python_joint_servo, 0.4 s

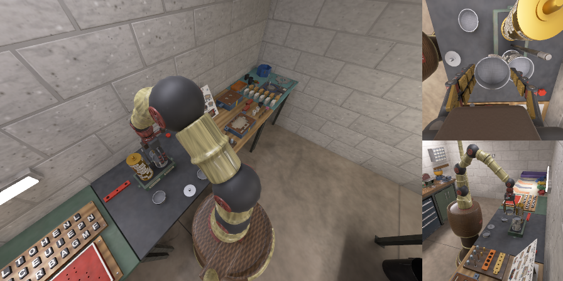R joints 1 6 32 97 0 46 -91, 547 -9 245, -1 0 -100, 100 0 -1, 79. Torso joints 276. Base. Camera 23 134 961, 40 -48 -79, -77 -64 0
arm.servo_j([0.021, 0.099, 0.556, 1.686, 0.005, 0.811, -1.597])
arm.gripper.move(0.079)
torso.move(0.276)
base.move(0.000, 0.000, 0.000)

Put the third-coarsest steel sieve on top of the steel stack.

arm.servo_j([0.043, 0.248, 0.511, 1.518, 0.001, 0.868, -1.616])
arm.gripper.move(0.069)
